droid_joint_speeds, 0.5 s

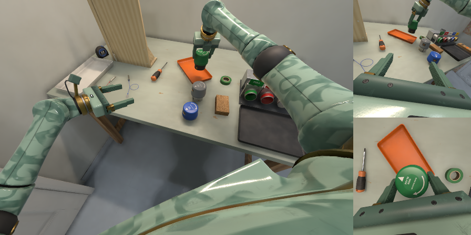R joints 81 32 -53 49 82 -99 60, 697 -389 143, 31 -10 -95, -35 -94 -1, 73. L joints 43 28 -37 95 108 -55 145, 554 27 158, 28 -92 -26, -95 -30 2, 90. Torso joints 296. Camera 150 -27 519, 52 -21 -83, -37 -93 0

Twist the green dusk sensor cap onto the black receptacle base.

[-0.12, -0.04, -0.02, -0.11, -0.15, 0.26, -0.15, 0.43, 0.00, 0.00, 0.00, 0.00, 0.00, 0.00, 0.00, 0.18, 0.000]
